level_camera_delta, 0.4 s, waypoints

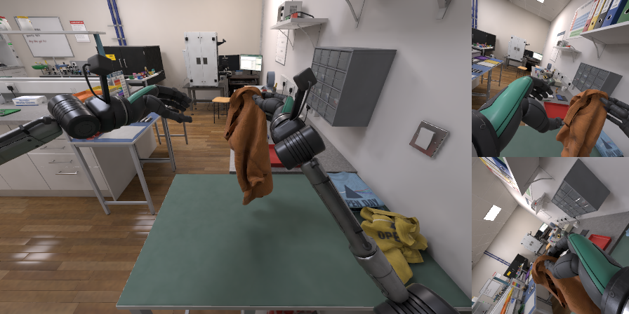R 54 125 490, -66 -5 75, 75 -1 66, 0, tips 16 45 122, 21 59 126, 5 57 125, -12 52 122, -27 55 109. L -125 148 471, 84 43 34, 20 33 -92, 55, tips 15 -12 124, 21 -81 125, 4 -82 125, -12 -82 121, -28 -84 109. Base. Head 0 30. Camera 1447, 0 52 85, 100 0 0

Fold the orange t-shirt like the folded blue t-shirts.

R506475499500500500500t501516493i499485495m500495498r500500499l500501500 L477506492486490474499t500500500i500500500m500500500r500500500l500500500 B500500500
